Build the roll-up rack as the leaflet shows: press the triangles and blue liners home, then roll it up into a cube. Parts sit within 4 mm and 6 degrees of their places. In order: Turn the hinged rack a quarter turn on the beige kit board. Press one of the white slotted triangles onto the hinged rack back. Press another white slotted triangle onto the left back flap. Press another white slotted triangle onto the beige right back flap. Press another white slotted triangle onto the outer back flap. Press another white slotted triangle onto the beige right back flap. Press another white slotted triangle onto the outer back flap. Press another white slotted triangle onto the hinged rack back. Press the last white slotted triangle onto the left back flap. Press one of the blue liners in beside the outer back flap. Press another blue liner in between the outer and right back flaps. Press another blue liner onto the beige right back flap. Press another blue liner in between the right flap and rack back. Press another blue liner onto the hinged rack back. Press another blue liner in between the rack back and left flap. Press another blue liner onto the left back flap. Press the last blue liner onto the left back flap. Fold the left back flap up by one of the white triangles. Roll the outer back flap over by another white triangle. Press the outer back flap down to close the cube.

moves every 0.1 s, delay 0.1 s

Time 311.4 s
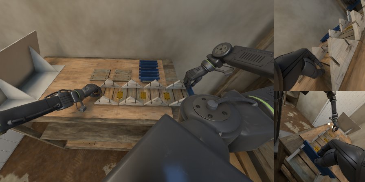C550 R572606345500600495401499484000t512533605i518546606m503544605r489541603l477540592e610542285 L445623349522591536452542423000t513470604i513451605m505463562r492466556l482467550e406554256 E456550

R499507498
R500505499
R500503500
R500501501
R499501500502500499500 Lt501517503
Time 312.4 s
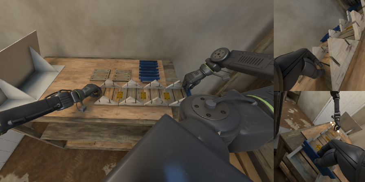C550 R572611345501600501401501483000t512533605i518546606m503544605r489540603l477540592e610541285 L445623349522591536452542423000t513470604i513451605m505463562r492466556l482467550e406554256 E456550

R499506498
hold
R499502499
hold
hold
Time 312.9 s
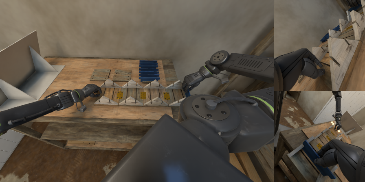C550 R572613345501600503401501483000t512533605i518546606m503544605r489540603l477540592e610542284 L445623349522591536452542423000t513470604i513451605m505463562r492466556l482467550e406554256 E456550

R500499499
hold
Lt500515502
hold
hold
Lt500515503
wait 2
R498502499499500495500
R496504499499499491500
R496504499499499492500
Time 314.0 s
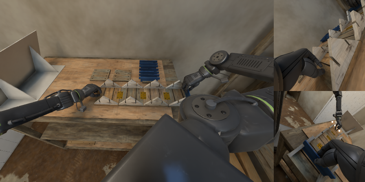C550 R572613345503600503402504483000t512533605i518546606m503544605r489540603l477540592e610541284 L445623349522591536452542423000t513470605i513451605m505463562r492466556l482467550e405554256 E456550

R497503499
R497501498
R497500499
R497501499
R498503499
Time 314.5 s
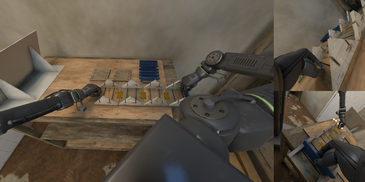C550 R571614345509600502402509482000t512533605i518546606m503544605r489540603l477540592e609540287 L445623349522591536452542423000t513470605i513451605m505463562r492466556l482467550e406554256 E456550

R500505499500500503500
R501507499500500505500
R501508499500500506500t498515494m501498499r501498499 Lt499516501
R501508499
R501507499501500503500
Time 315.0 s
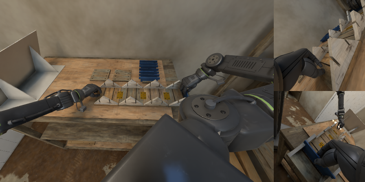C550 R571617345504600502402504482000t512533605i518546606m503543605r490540603l477540592e610542287 L445623349522591536452542423000t513470604i513451605m505463562r492466556l482467550e406554256 E456550

R500506498
R499505498
R499504498500500500500 Lt499515503
Lt499514503
hold
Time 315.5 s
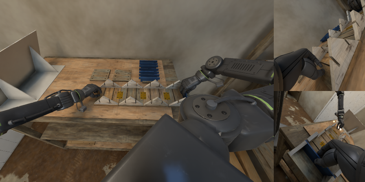C550 R571620345502600502402502482000t512533605i518546606m504544605r490540603l477540592e610543287 L445623349522591536452542423001t513471603i513451605m505463562r492466556l482467550e406554256 E456550

R500500499 Lt500514503
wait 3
Rt501527487i498483492m500495498r500497498
Rt505540473i498475486m500490495r501495497
R500504499t508547462i497470481m501487493r501493496
R500507499i497469480m501487492
R499510499m503486492
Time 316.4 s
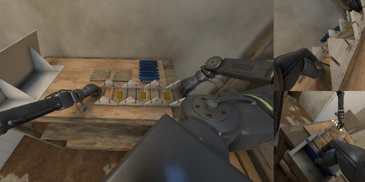C550 R571620345502600502402502482000t513534604i517545606m502543605r490540602l477540592e610543287 L445623349522591536452542423000t513470604i513451605m505463562r492466556l482467550e406554256 E456550

R499511499m502487492
R500510498t509546462i498472482m501487492
hold
L500503499500500500500
hold
hold
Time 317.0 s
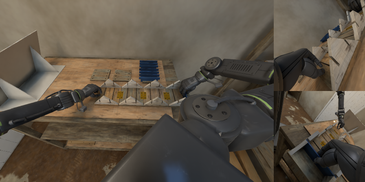C550 R571621346502600503402502482000t514534604i517544605m503542604r489539601l477540592e610544289 L446623349522591536452542423000t513469604i513451605m505463562r492466556l482467550e406554257 E456550

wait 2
R500505499
R500501499t505539475i498479488m501491495r501496498
R500500498t500515494i500492497m500497499r500499499
R500500498t499500500i500501500m500501500r500501500
Rt500499500i499501500m500501500r500501500l500502500
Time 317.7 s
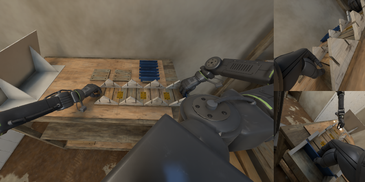C550 R571621345502600502402502482000t514532605i518545605m503542604r489539601l477540592e610544288 L445623349522591536452542423000t513470604i513451605m505463562r492466556l482467550e406554256 E456550

Rt500499500i499502500m500502500r500502500l500503500
Rt500499500i500502500m500502500r500503500l500504500
Rt500495499i500505499m500506500r500508500l500506500 Lt499514502
Rt499494499i500507499m500508500r500509500l500513500
R500499499t499496500i500505500m500507501r500510501l500510500
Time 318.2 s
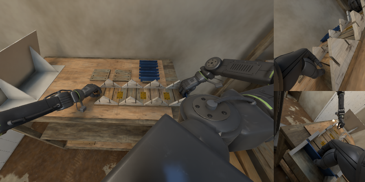C550 R571621345502600502402502482007t514528605i517549605m503547604r489545601l477546592e610544288 L445623349522591536452542423000t513470604i513451605m505463562r492466556l482467550e405554256 E456550

Rl500506500
R500498499t499500500l500502500
R500491499
R499480499
R499464500 Lt499514502
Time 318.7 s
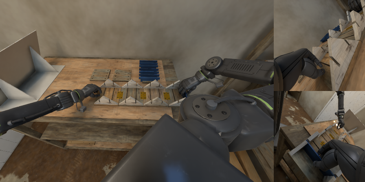C550 R571620345502600502402502482014t513526604i517553605m503552605r489553602l477554592e610543287 L445623349522591536452542423000t513470604i513451605m505463562r492466556l482467550e405554256 E456550

R498451502500502500500
R492451511500507500500 Lt499513502
R486459522500513500500
R479474533500519500500
R476487539500522501500
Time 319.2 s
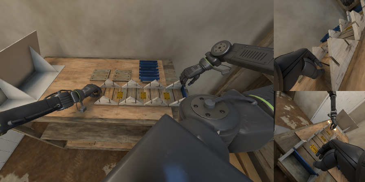C550 R568602350503600502400503492014t513526604i517553605m503552605r489553602l477554592e609539285 L445623349522591536452542423000t513470604i513451605m505463562r492466556l482467550e405554256 E456550

R475495541500524501500
R475499541500524501500
R474499541501525501500
R474500542501524501500
R474500542501524501500
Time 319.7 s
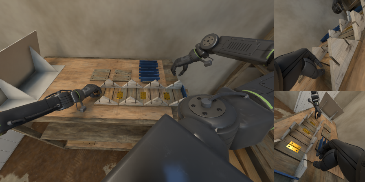C550 R558600367502600501403502526014t513526604i517553605m503552605r489553602l477555592e607538296 L445623349522591536452542423000t513470604i513451605m505463562r492466556l482467550e405554256 E456550

R474500542501524501500
R474500542501525500500
R474500542501525500500
R474499542501525501500 Lt498512503
R475500542502525501500
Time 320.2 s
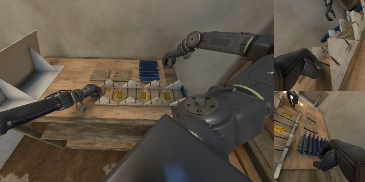C550 R548600385502600499418502557014t513526604i517553605m503552605r489553602l477555592e601537309 L445623349522591536452542423000t513470604i513451605m505463562r492466556l482467550e405554256 E456550

R475500542502524501500
R474500542501524500500 L500504499
R474500542501525500500
R474500542501525500500
R475500542502525501500 Lt498513501
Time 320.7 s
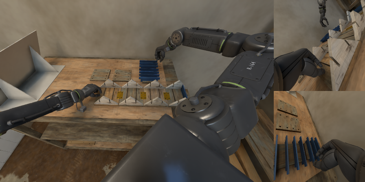C550 R537600403502600499443502582014t513526604i517553605m503552605r489553602l477555592e593543323 L445623349522591536452542423000t513470605i513451605m505463562r492466556l482467550e405554256 E456550

R475500542502525501500
R475501542501525500500
R476504541501524500500
R479517534501520500500
R483531526501516500500
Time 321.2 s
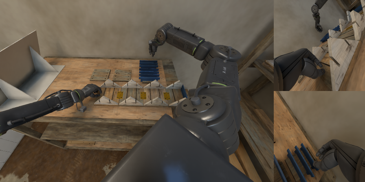C550 R528601421500600499474501597014t513526604i517553605m503552605r489553602l477555592e579558336 L446623348522591536452542423000t513470604i513451605m505463562r492466556l482467550e406554256 E456550

R490535515501510499500
R495530507
R499519501
hold
hold
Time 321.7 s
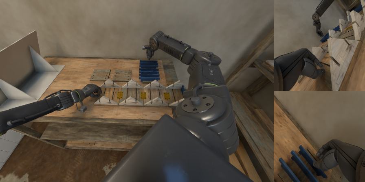C550 R524613426500600499485501599014t513526604i517553605m503552605r489553602l477555592e569567340 L446623348522591536452542423000t513470604i513451605m505463562r492466556l482467550e406554255 E456550

hold
Lt498512502
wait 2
R499507499
R499515499
R499520499500500501500 Lt498511502
R500520499
